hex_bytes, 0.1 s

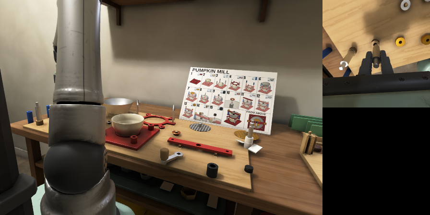R -390 196 768, 0 100 1, 79 1 -61, 17. Base. Camera 1117, 1 26 97, 100 -5 0

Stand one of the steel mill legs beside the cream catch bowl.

84F8AB780800800800FF4800800800
